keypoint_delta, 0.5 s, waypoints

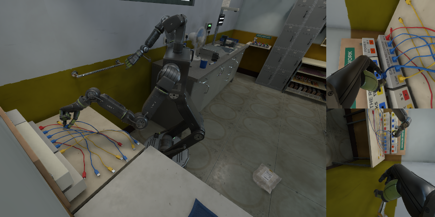R -274 516 1277, -66 73 16, -22 1 -98, 13, tips 15 27 125, 15 67 125, 6 44 74, -10 40 66, -22 39 59. L -464 586 580, -17 73 -66, 97 0 -25, 2, tips 15 -35 124, 16 -58 125, 7 -45 62, -10 -43 56, -22 -42 51. Base. Camera 763, 5 59 80, 100 -9 0

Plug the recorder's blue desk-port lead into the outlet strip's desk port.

R500500500499500496501500504t500500500i500500500m500500500r500500500l500500500 L433496496442499519455499527t505467484i507533482m500500500r500501500l500500500 B500500500
